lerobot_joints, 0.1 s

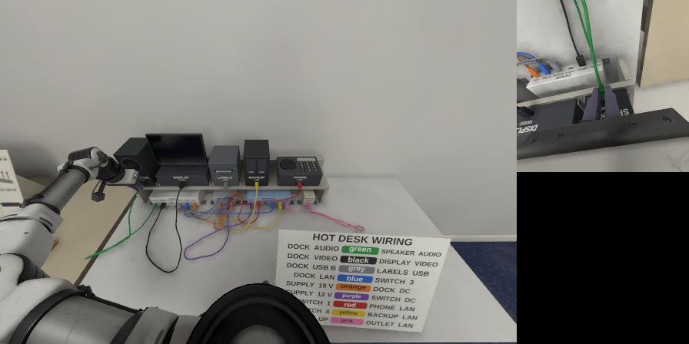R joints -85 97 99 70 -106 -63 18, 722 486 151, 37 0 -93, 0 100 0, 9. Torso joints 675. Base. Head 0 43. Camera 253 0 672, 73 0 -68, 0 -100 0
{"j1.pos": -85.2, "j2.pos": 96.7, "j3.pos": 99.1, "j4.pos": 70.1, "j5.pos": -106.2, "j6.pos": -62.9, "j7.pos": 18.2, "grip.pos": 8, "t1.pos": 674.8, "forward.pos": 0.0, "left.pos": 0.0, "turn_left.pos": 0.0, "pan.pos": -0.1, "tilt.pos": 43.0}

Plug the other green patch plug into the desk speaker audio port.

{"j1.pos": -84.6, "j2.pos": 96.4, "j3.pos": 99.0, "j4.pos": 69.5, "j5.pos": -106.1, "j6.pos": -62.5, "j7.pos": 18.2, "grip.pos": 0, "t1.pos": 674.9, "forward.pos": 0.1, "left.pos": 0.0, "turn_left.pos": 0.0, "pan.pos": -0.1, "tilt.pos": 43.0}
